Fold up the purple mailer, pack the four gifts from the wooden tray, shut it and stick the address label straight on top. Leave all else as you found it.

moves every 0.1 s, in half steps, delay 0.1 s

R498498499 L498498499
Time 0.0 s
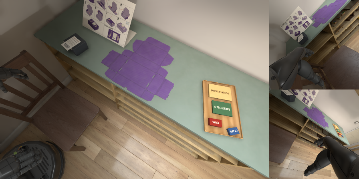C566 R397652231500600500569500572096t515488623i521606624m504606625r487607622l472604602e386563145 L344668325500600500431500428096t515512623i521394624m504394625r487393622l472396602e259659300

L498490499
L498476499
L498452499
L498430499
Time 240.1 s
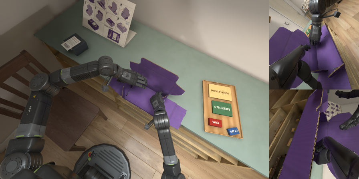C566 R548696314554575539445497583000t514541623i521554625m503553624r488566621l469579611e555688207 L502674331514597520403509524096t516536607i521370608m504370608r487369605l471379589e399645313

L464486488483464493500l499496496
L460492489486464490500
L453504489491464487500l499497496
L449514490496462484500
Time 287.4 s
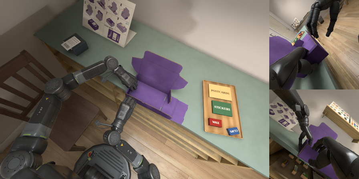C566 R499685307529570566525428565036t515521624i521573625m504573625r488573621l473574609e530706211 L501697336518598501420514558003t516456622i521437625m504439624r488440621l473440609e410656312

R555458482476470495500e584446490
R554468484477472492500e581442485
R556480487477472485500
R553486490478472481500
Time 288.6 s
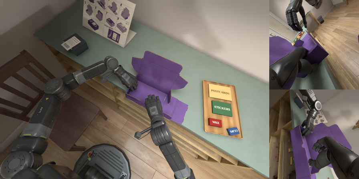C566 R532674300524588541461470587036t515521624i521573625m504573625r488573621l473574609e568672200 L501697336517598501420513558003t516456622i521437625m504439624r488440621l473440609e410656312

R546498498490466485500
R543500502493464488500
R540504505498462491500
R540506507502460492500
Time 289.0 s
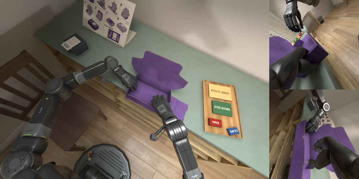C566 R542674300525589539439483578036t515521624i521573625m504573625r488573621l473574609e571666198 L501697336517598501420513558003t516456622i521437625m504439624r488440621l473440609e410656312

R540508507502460492500
R540506507502460492500
R539504509502460492500
R540506507502460492500
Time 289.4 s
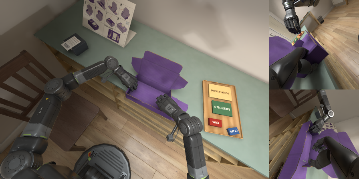C566 R550676302518587546419486558036t515521624i521573625m504573625r488573621l473574609e572665197 L501697336517598501420513558003t516456622i521437625m504439624r488440621l473440609e410656312

R540508507503460490500
R540508507501460490500
R539506509500460492500 Lt503468480l499501500
R533504509500464492500
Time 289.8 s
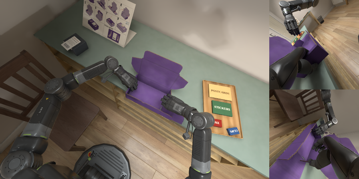C566 R558678304509586551406491533036t515521624i521573625m504573625r488573621l473574609e570664203 L501697336517598501420513558003t516456622i521437625m504439624r488440621l473440609e410656312

R526504505502472494500
R516502502501482496500 Li499522491l501499500
R508500500501490498500
hold
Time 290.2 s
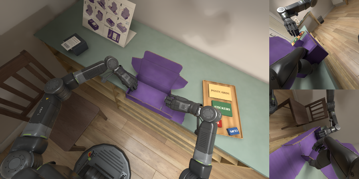C566 R563679305501585552401494513036t515521624i521573625m504573625r488573621l473574609e567660210 L501697336517598501420513558003t516456622i522437625m504439624r488440621l473440609e410656312

R501498498 Ll499501500
hold
hold
R499504502
R500510506499496498500
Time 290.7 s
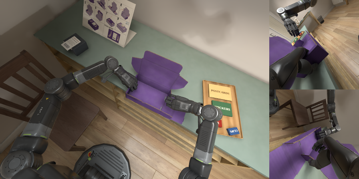C566 R563679305501585552401494511036t515521624i521573625m504573625r488573621l473574609e567660211 L501697336518598501420514558003t516456622i522437625m504439624r488440621l473440609e410656312

R501520513499494498500
R501524517499492498500 Lt503468481l501500500
R501528519500494500500
R499526518500496500500
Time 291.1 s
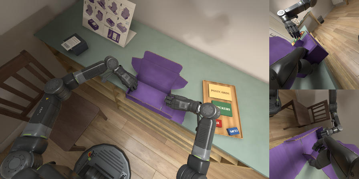C566 R564683308500586551400495508036t515521624i521573625m504573625r488573621l473574609e565659214 L501697336517598501420514558003t516456622i522437625m504439624r488440621l473440609e410656312

R500528516
R500526515
R498526514
R497522512
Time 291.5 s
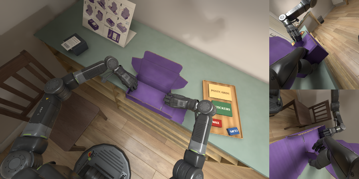C566 R564689312499586551400495506036t515521624i521573625m504573625r488573621l473574609e562660219 L501697336517598501420514558003t517456622i522437625m504439624r488440621l473440609e410656312

R497516510
R498510506
hold
hold
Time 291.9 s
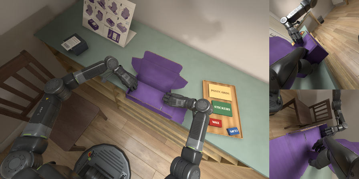C566 R564693314499586551400495506036t515521624i521573625m504573625r488573621l473574609e560660222 L501697336518598501420514558003t517456622i522437625m504439624r488440621l473440609e410656312

R499498498
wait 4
R496496499
hold
hold
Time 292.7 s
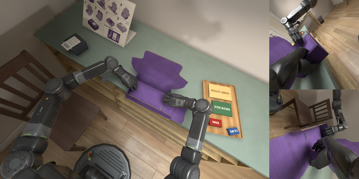C566 R564693314499586551400495506036t515521624i521573625m504573625r488573621l473574609e559660222 L501697336517598501420514558003t517456622i522437625m504439624r488440621l473440609e410656312

hold
Rt500503500i500498500m500498500r500497500l500498500
Rt500505500i500496500m500496500r500495500l500495500
Rt500505500
Rt500505500i500496500m500496500r500495500l500495500
Rt500504500i500496500m500496500r500495500l500495500
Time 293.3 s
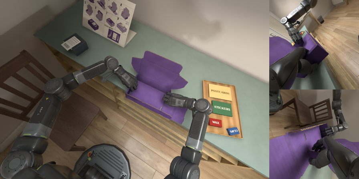C566 R564693314499586551400495506029t515526624i521569625m504569625r488569621l473570609e559660222 L501697336517598501420514558003t517456622i522437625m504439624r488440621l473440609e410656312

Rt500504500i500496500m500496500r500495500l500495500
Rt500504500i500496500m500496500r500495500l500495500
Rt500504500i500496500m500496500r500495500l500495500
Rt500505500i500496500m500496500r500495500l500495500
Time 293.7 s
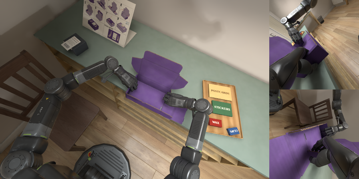C566 R564693314499586551400495506019t515531624i521564625m504565625r488563621l473564609e559660222 L501697336517598501420514558003t517456622i522437625m504439624r488440621l473440609e410656312

Rt500505500i501496500m500496500r500495500l500494500
Rt500505500i501496500m500496500r500495500l500494500
Rt500505500i500496500m500496500r500495500l500494500
Rt500505500i500495500m499496500r500495500 Lt502469482i497523490l499501500
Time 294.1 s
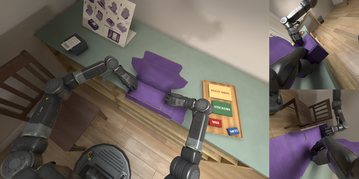C566 R564693314499586551400495506008t515536625i521559625m504559625r488556622l472557609e559660222 L501697336517598501420514558003t517456622i522437625m504439624r488440621l473440609e410656312

Rt500505500i500495500m499496500
Rt500500499i500495500m500496500r500500499
R499498498i500495500m500495500 Lt503469481i503522491r500504499l501499500
Rt501508498i499497499m500499500r500498499
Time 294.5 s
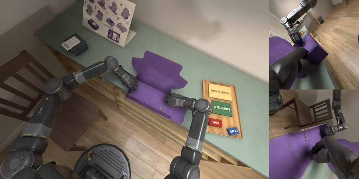C566 R564693314499586551400495506001t515539625i521554626m504555625r487554622l472554610e559660222 L501697336517598501420513559002t515456622i516438624m504439624r488440621l472440609e410656312

Rt502520494i499494497m500499499r500499500l500499499
Rt503530488i499489495m501496497r500498499l500498499 Lt503469482l500501500
Rt503530486i499485493m501493496r501496498
Ri499483493m501492496
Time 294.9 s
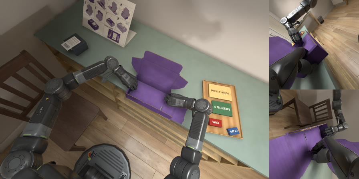C566 R564693314499586551400495506000t515542624i521554626m504555625r487554622l472553609e559660222 L501697336517598501420514558003t515456622i519437625m504439624r488440622l473439609e410656312

Ri498483492l501498500
Rt503528487
hold
hold
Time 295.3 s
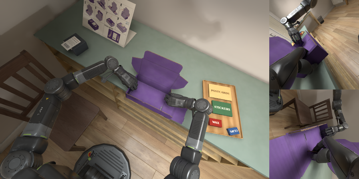C566 R564693314499586551400496505000t515542624i516554625m505554625r488554621l472553610e559660222 L501697336517598501420514558003t515456622i519437625m504439624r488440622l473440609e410656312

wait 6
R499498496502500499500
R497500495505500495500
R496502493508500494500
R496506493510500493500t503527487i503482492l501498499 Lt502469482r500505498l499499500
